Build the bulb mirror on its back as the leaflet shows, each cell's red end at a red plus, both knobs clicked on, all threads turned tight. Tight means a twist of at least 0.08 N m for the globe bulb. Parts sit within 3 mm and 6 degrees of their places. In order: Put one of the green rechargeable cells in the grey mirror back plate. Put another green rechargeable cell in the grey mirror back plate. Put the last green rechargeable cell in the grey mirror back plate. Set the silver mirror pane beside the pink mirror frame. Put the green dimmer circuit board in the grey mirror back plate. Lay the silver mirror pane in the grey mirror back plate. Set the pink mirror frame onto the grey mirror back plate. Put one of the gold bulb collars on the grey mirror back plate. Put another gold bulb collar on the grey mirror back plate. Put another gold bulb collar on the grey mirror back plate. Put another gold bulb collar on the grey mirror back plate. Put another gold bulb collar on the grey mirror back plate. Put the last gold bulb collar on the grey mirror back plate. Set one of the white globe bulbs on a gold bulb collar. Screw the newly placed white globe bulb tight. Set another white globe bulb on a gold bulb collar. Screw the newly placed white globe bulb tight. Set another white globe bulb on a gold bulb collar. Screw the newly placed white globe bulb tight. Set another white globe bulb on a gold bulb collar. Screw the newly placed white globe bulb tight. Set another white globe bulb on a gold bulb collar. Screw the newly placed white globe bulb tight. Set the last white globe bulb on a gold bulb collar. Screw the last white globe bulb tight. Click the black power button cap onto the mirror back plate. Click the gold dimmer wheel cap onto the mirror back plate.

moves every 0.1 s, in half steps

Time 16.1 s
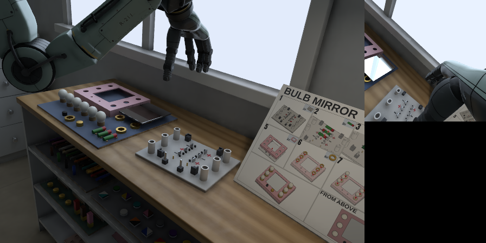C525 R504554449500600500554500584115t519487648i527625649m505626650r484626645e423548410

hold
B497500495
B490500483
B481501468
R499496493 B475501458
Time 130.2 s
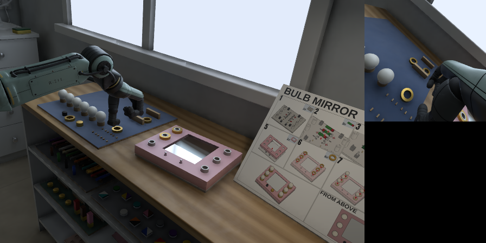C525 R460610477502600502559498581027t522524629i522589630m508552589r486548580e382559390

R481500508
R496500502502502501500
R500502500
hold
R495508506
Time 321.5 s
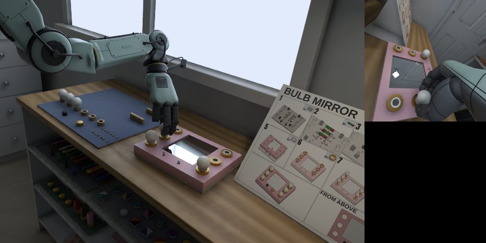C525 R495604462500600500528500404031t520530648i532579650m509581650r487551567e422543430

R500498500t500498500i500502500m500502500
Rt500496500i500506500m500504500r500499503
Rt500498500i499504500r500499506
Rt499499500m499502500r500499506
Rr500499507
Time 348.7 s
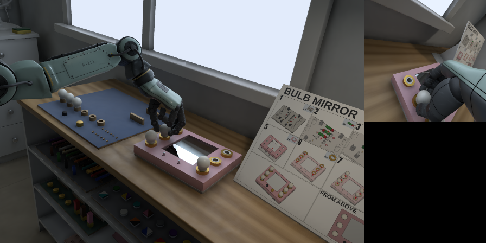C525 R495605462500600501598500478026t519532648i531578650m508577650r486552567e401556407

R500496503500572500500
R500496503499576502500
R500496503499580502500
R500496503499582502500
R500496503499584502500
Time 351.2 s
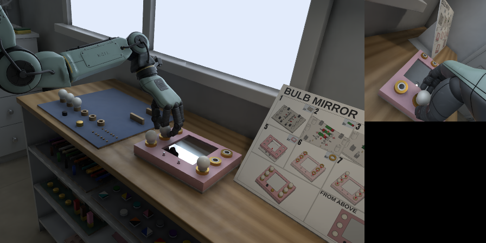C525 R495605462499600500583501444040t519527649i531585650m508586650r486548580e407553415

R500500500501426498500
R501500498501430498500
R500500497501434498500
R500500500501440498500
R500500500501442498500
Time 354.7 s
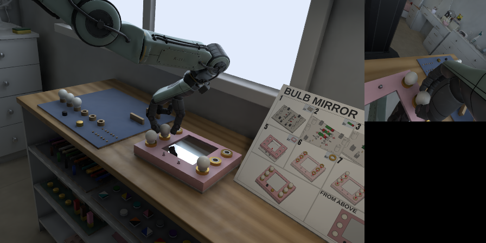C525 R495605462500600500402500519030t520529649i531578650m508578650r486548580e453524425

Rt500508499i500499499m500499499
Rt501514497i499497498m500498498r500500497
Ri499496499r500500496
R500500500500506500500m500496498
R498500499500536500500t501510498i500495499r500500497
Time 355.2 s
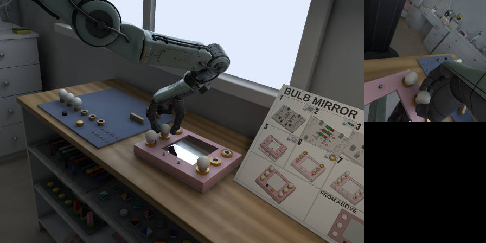C525 R496606462500600500402500521027t520532648i530578650m508578649r486548576e452524425

R498500499500566500500r500500497
R498498499500580500500t501510498i499494499m499495499r500500497
R498500499500584500500t502512497m499494498r500501497
R498500499503584500500t502514497i499493498r500501497
R500500500503584500500t503514497r500501497
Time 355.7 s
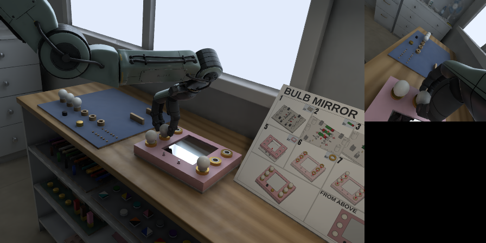C525 R495606462500600500441500581027t519532648i531577650m508577649r486549571e437541411

R499498502500586500500r500501497
R497498500500584500500
R498498499501582498500
R497498500501578498500r500502499
R497498500501572498500
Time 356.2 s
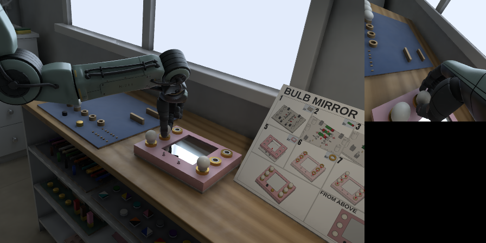C525 R496606462499600500517500599026t519532648i531577650m508577649r486551568e415553403

R497498500500568497500
R499498502500564497500
R499498502501560498500
R499498502500558500500
R499498502498556499500
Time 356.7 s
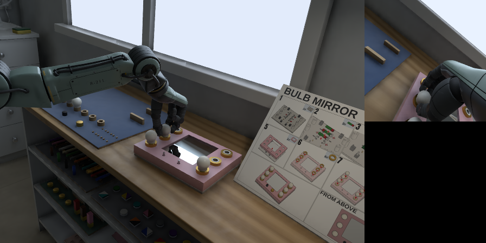C525 R496606462499600500570500571026t519532648i531578650m508578649r486552568e401557400

R499498502500556497500
R499496502500556497500
R499496502498554499500
R499498502500556500500
R499496502500558500500
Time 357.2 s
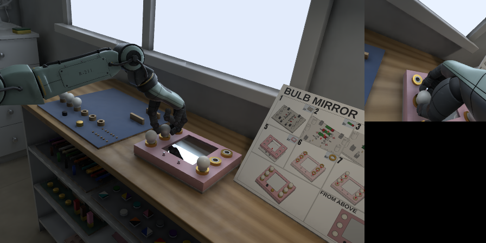C525 R495606462499600501597500525026t517533648i531577650m508578650r486552568e397557401

R499496502498558499500t506513497i498493498m500493498
R499496502498560499500
R500496500497564500500
R500496500499570502500
R500496500500564500500t508512497
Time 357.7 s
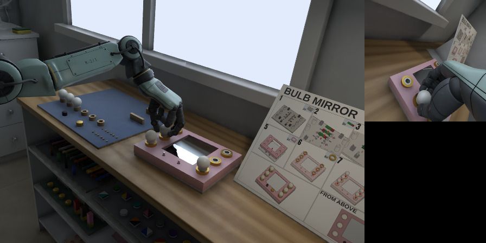C525 R495606462500600501594501466026t516533648i531577650m508579650r486552568e402555409

R500496500497538500500
hold
hold
R500494500500502500500
hold
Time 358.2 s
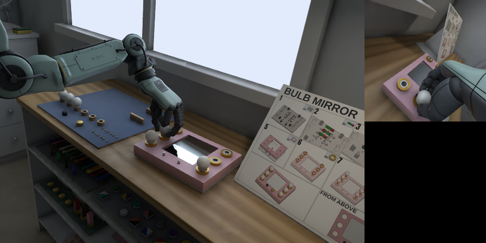C525 R495606462500600500587500451026t517533648i531577650m508578650r486552568e405554413

Rt504506499i499497499m500497499
Rt501500500i500501500m500501500
Rt500499500
hold
Rt500500499i500501500m500501500
Rt500499500i500501500m500501500
Rt501495500i500506500m500506500r500499501
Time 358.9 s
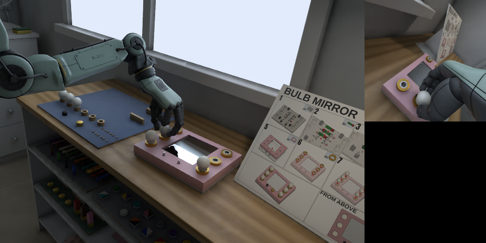C525 R495605462500600500587500450031t517530648i531580650m508581651r486552568e406554413

Rt502494500m500506499r500498505
Rt502497500r500497508
Rm500501499r500497508
R498502499500482500500r500499506
R498502499500452500500r500500504
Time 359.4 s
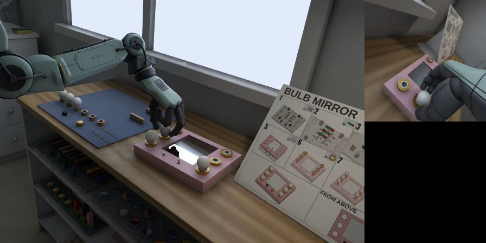C525 R495605462500600500589500455041t519526648i531586650m508586649r486548577e405554412

R498500499500434500500
R498488499501448498500
R500472500501476498500r500500501
R496460505500490500500t501497500i500504500m500504500
R486450511500492500500
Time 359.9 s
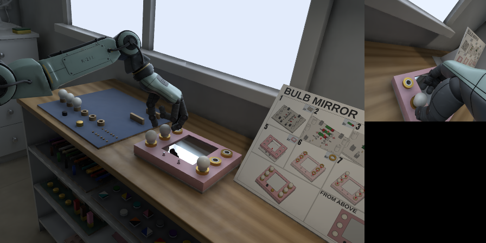C525 R495600462500600500600500491042t519526648i531586650m508587649r486549580e400556405

R464452522500486500500
R437464536500476500500
R421476550500470500500
R415486554500468503500
R415490554500468503500
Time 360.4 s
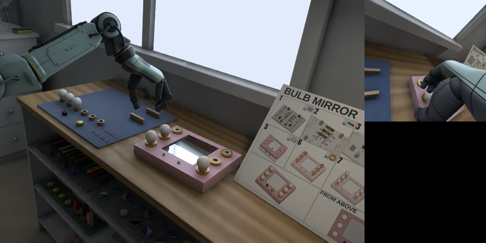C525 R478591473501600500599499514048t520523648i531589650m508590649r486549580e393558403

R413496556500468503500
R413498556502468501500
R412500555502468501500
R412504555500468503500
R413506556500468503500
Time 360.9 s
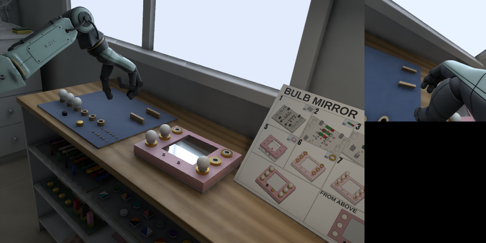C525 R453590488501600500590500543048t520523648i531589650m508590649r486549580e388558400

R413510556502468501500
R412512555502468501500
R412514555500468503500
R413516556500468503500
R418520554502468501500
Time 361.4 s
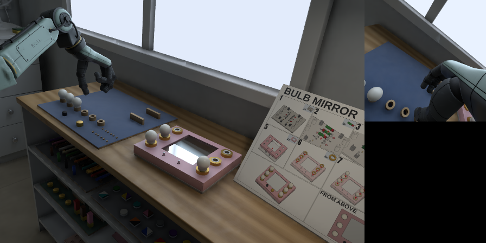C525 R429593504501600499573500568048t520523648i531589650m508590649r486549580e386558401

R423522551502470501500
R431524544500472503500
R443524536500478503500
R461518525502484501500
R483508512
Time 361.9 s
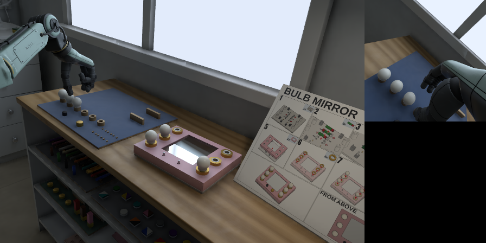C525 R412599515501600499555500583048t520523648i531589650m508590649r486549580e385558404

hold
hold
hold
hold
R492518509
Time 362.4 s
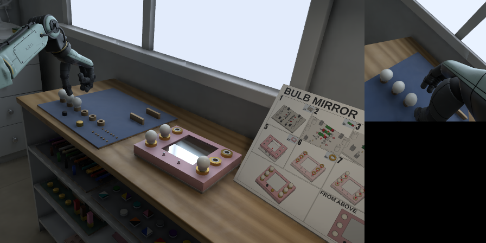C525 R412599515500600500555500584048t520523648i531589650m508590649r486549580e385558404

R483534517
R486544514
R494546508
R497538503502500501500
R499526502
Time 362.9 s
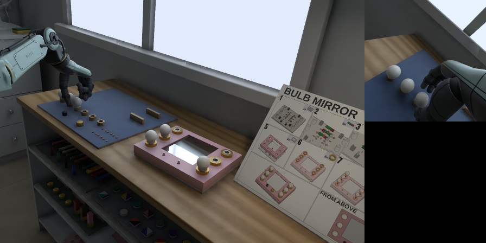C525 R409610518500600500555500584048t520523648i531590650m508590649r486549580e385558405

R500514500
hold
hold
Rt500502500i500498500m500499500
Rt500505500i500495500m500496500
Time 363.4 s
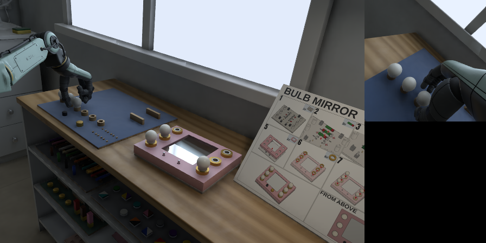C525 R409612518500600500555500584046t520524648i531588650m508589649r486549580e385558405

hold
Ri500495500m500496500
Rt500503500i500495500m500496500
Ri500495500m500496500
Rt500503500i500495500m500496500
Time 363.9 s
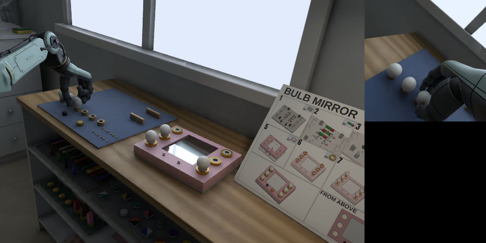C525 R409612518500600500555500584033t520529648i531580650m508583649r486549580e385558405

Rt500503500i500495500m500496500
Ri500495500m500496500
Rt499498500i499499499m500496500
Rt500502500i499498499m500499500
Rt500508499i499496499m500498499r500500498
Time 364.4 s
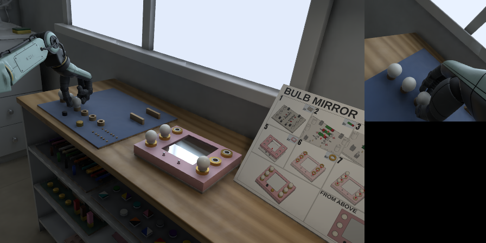C525 R409612518500600500555500584030t520529649i531577650m508579650r486549580e385558405

Rt501515497i499494499m500497498r500500496
Rt501514497i499493499m500495498
Rt501514497i499492498m500494498r500500496
Rr500500497
Rr500500497
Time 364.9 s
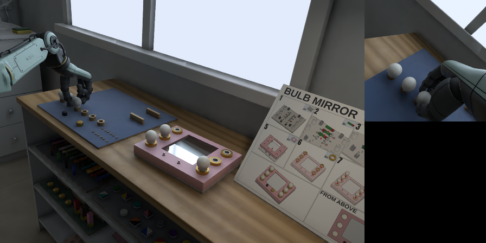C525 R409612518500600500555500584027t520532648i531576650m508579649r486549574e385558405

Rr500501497
hold
R500498500r500501497
R500484500
R501468498r500501497
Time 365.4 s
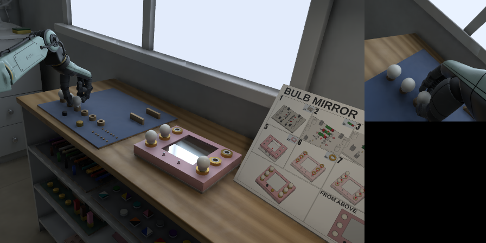C525 R409609518500600500555500584027t520532648i531576650m508579649r486550570e385558405

R513454490500496500500
R529448480500492500500
R550452466500486500500
R567462452500482500500
R579470443500480500500
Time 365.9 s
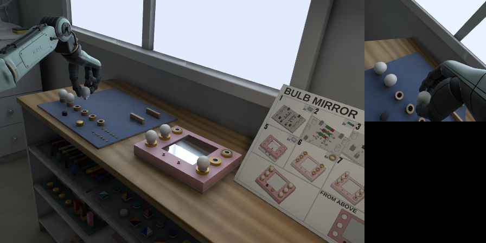C525 R422597509500600501544499590027t520532648i531576650m508579649r486551568e386558400

R585476440497480500500
R587480440498480499500
R587484440498480499500
R587488440498482499500
R589490438498480499500
